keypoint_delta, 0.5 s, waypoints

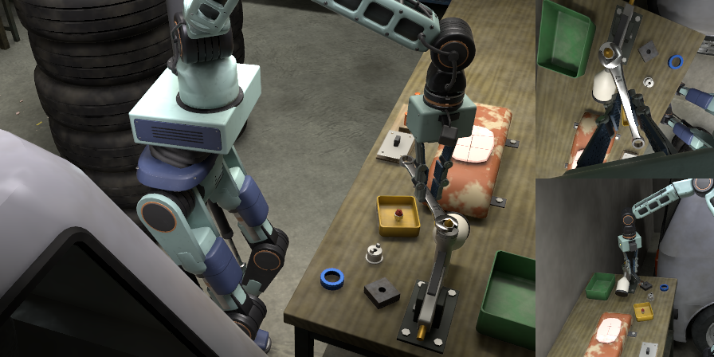R 265 708 878, 0 100 -1, -98 -1 -17, 18. Base. Camera 899, -2 61 79, 100 4 0

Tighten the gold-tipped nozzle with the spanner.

R507500502485500495519500505 B500500500
